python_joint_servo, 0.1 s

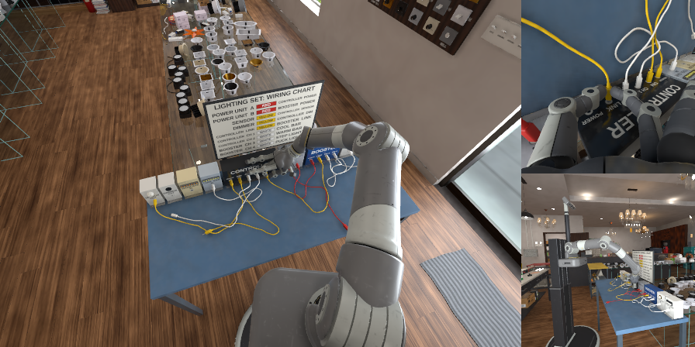R joints 18 80 35 70 -16 53 -126, 675 182 52, -12 56 -82, -25 78 57, 5, tips 0 -15 175, 30 127 155, 0 14 177, -30 126 156. Torso joints 931. Base. Head 5 54. Camera 12 162 970, 59 5 -81, 9 -100 0
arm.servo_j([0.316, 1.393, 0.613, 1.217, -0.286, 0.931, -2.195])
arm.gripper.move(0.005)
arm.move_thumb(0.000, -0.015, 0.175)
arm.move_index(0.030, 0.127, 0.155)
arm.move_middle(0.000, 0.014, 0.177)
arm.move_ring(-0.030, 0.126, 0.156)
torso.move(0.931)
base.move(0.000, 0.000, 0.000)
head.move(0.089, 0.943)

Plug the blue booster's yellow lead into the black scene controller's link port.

arm.servo_j([0.303, 1.405, 0.616, 1.186, -0.289, 0.933, -2.199])
arm.gripper.move(0.000)
arm.move_thumb(0.000, 0.007, 0.164)
arm.move_index(0.030, 0.126, 0.156)
arm.move_middle(0.000, -0.019, 0.159)
